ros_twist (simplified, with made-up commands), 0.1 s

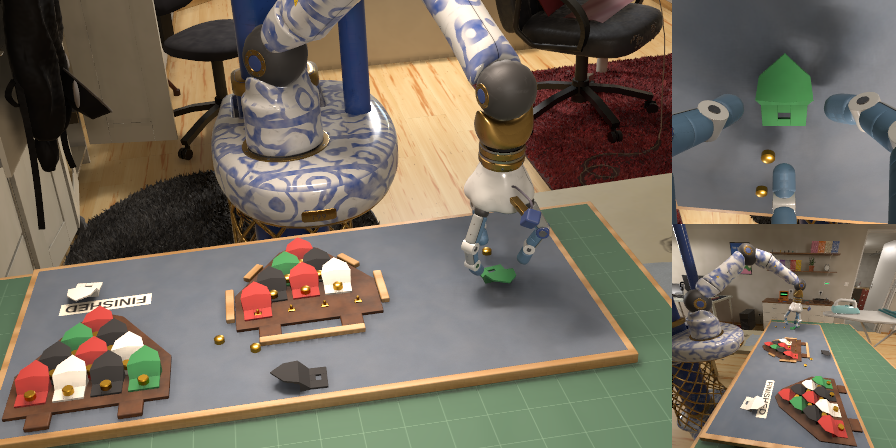R 510 260 54, -11 -2 -99, -35 -94 5, 62, tips 0 -39 146, 34 20 147, -33 19 146. Base. Camera 1541 -43 707, -87 7 -49, 12 99 -8

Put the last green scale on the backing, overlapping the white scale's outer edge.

twist: {linear: {x: -0.006, y: -0.003, z: -0.022}, angular: {x: 0.00, y: 0.00, z: 0.00}}
gripper: {position: 0.060}
thumb: {thumb_x: 0.000, thumb_y: 0.020, thumb_z: 0.000}
index: {index_x: -0.022, index_y: -0.018, index_z: 0.000}
middle: {middle_x: 0.019, middle_y: -0.007, middle_z: 0.001}
cmd_vel: {linear: {x: 0.000, y: 0.000}, angular: {z: 0.00}}
